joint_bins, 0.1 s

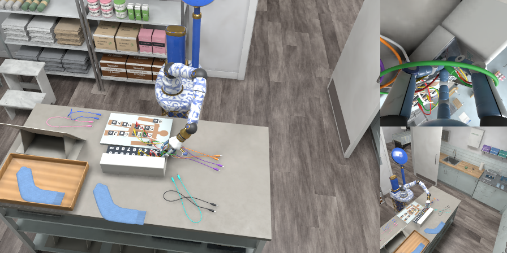R joints -49 57 -44 87 -16 40 97, 644 31 64, 35 -63 -69, 31 -62 72, 10, tips 0 -7 143, 14 8 147, -14 9 147. Torso joints 531. Base. Camera 1857 306 1796, -64 -6 -76, -11 99 1

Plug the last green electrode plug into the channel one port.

128 127 128 128 128 129 128 44 128 126 128 128 128 128 128 128 128 128 128 128 128
